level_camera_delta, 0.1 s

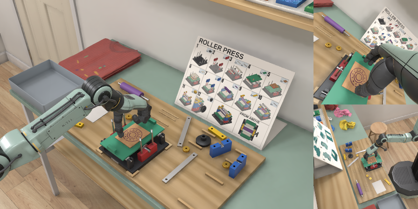R -122 835 933, 1 100 0, 70 -1 72, 83, tips 19 5 149, 31 107 150, 8 107 150, -13 48 80. Base. Camera 965, -3 62 78, 100 4 0

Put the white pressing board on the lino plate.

R499494500500500500501t500500500i500500500m500500500r500501500 B500500500
